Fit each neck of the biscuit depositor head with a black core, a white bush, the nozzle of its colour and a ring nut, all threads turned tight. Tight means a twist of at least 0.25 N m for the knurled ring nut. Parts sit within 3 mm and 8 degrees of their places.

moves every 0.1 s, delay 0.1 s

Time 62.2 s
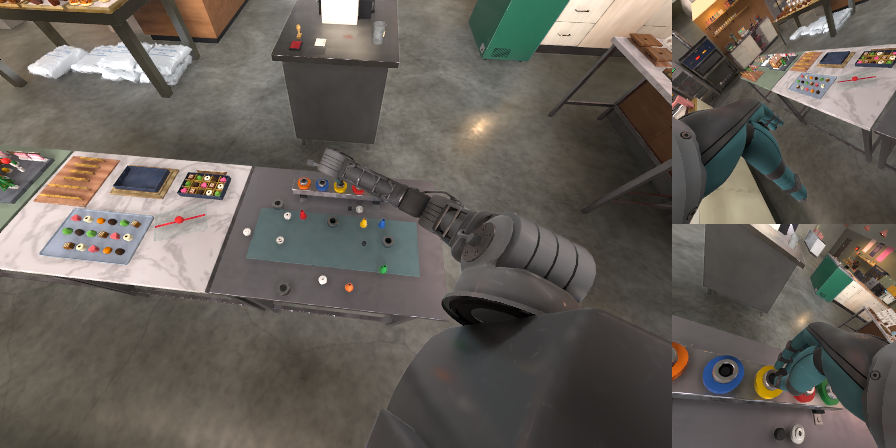C562 R503678400499600501541500591010t515534624i524557625m506560625r490543556e570630327 L378596220499600500587500451096t515512623i521394624m504394625r487393622e425599137 E440562

hold
R499503500
R499505500
R499507500
R499507500
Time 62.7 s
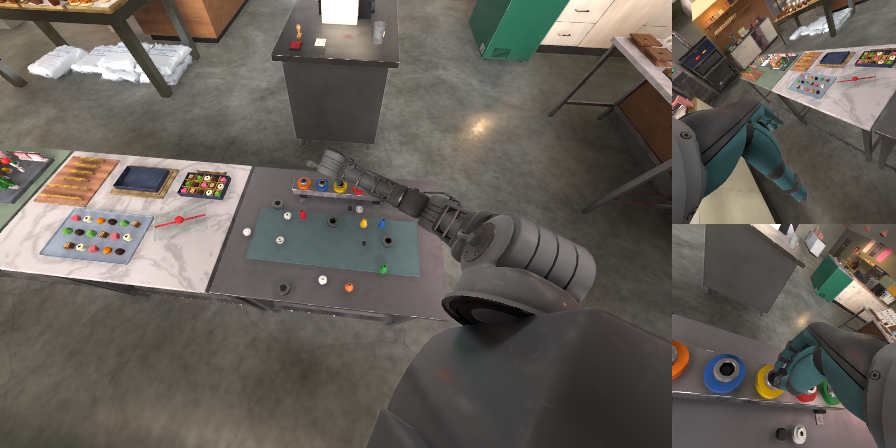C562 R502680400499600501541499591010t515534624i524557625m506560625r490543556e570630326 L378596220499600500587500451096t515512623i521394624m504394625r487393622e425599137 E440562

R500506500
R500504500
hold
hold
R500500500
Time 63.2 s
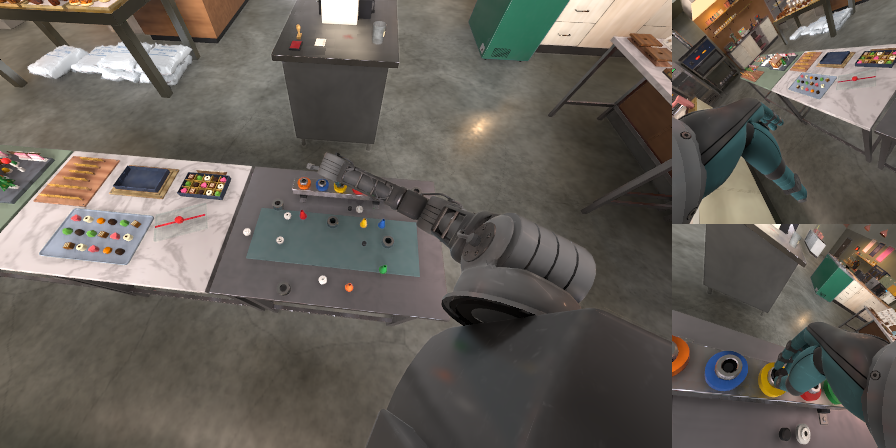C562 R502682400499600501541499591010t515534624i524557625m506560625r490543556e569631326 L378596220499600500587500451096t515512623i521394624m504394625r488393622e425599137 E440562

hold
Rt500508498i498495498m500496498
Rt500503499i499498499m500498499
Rt500499500i500501500m500501500
Rt500497500i501504500m500503500
Rt500495500i500505500m500505500
Rt500490500i501513500m500510500r500499504
